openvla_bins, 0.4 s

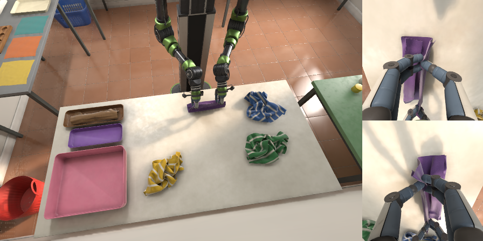R 94 -99 1154, 2 53 85, -18 -83 52, 0, tips 0 -5 142, 12 6 145, -12 7 145. L 260 -128 1178, 4 52 85, 20 83 -52, 0, tips 0 5 142, 12 -7 144, -12 -7 145. Base. Camera 1057, -1 -44 -90

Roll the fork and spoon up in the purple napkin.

125 108 143 111 131 127 0 128 128 128 128 128 128 128 128 128 125 111 142 111 129 128 0 128 128 128 128 128 128 128 128 128 128 128 128
